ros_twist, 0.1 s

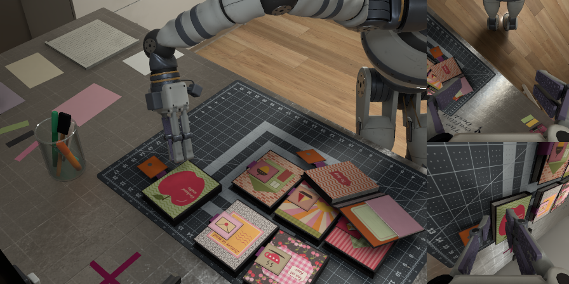R 275 -651 50, 59 12 -80, 62 57 55, 28. L 279 -37 308, 0 0 -100, 0 100 0, 120. Camera 1029 -601 779, -73 3 -68, 5 100 -1

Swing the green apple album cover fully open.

right_twist: {linear: {x: 0.037, y: 0.045, z: -0.040}, angular: {x: 0.00, y: -0.01, z: -0.05}}
right_gripper: {position: 0.028}
left_twist: {linear: {x: 0.000, y: 0.000, z: 0.000}, angular: {x: 0.00, y: 0.00, z: 0.00}}
left_gripper: {position: 0.120}
